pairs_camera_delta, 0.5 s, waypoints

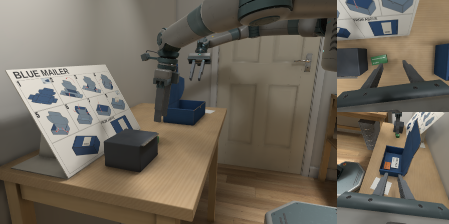R 148 -189 1252, -24 86 -45, -94 -8 34, 36. L -27 12 810, -12 96 27, 24 -23 94, 71. Base. Camera 1055, 0 -97 -24

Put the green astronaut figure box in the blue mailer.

R: position x=+0 y=+0 z=+0 | L: position x=-35 y=+22 z=-53 rotation rx=-0.1 ry=-1.3 rz=+0.2 | base forward=+0 left=+0 turn_left=+0.0
